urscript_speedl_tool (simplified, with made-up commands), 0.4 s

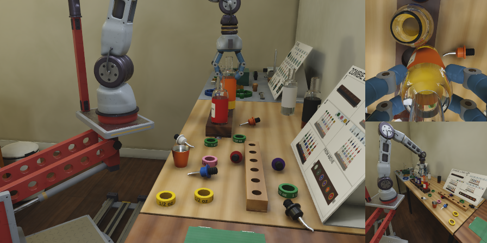R 170 205 1162, 2 100 0, 100 -2 -4, 38, tips 19 -27 145, 18 28 145, -18 27 145, -18 -28 145. Base. Camera 400, 0 31 95, 100 1 0

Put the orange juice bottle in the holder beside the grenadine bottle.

speedl(in_tool([-0.030, -0.050, 0.018, 0.00, -0.01, 0.23]), a=5)
rq_move(207)
set_thumb([0.000, -0.001, 0.002])
set_index([0.003, 0.001, 0.002])
set_middle([0.003, 0.000, 0.001])
set_ring([0.003, 0.000, 0.001])
set_base([0.000, 0.000, 0.000])
